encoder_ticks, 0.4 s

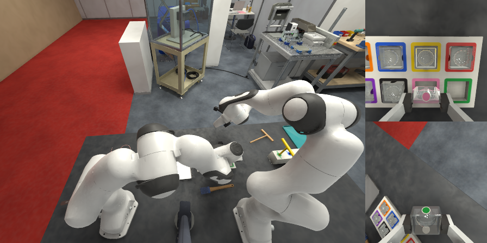R joints -29 22 40 133 39 27 -71, 580 -211 950, 5 52 -85, 72 -61 -33, 39. L joints 86 42 -20 107 0 30 80, 332 -224 868, 23 3 -97, 15 -99 0, 39. Camera -82 4 1730, 65 4 -76, 6 -100 0
1723,2296,2505,3560,2489,2358,1237,39,3028,2526,1821,3267,2045,2391,2962,39

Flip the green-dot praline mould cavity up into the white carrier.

1484,2182,2589,3585,2694,2631,965,0,2873,2515,1956,3230,2162,2455,2808,1
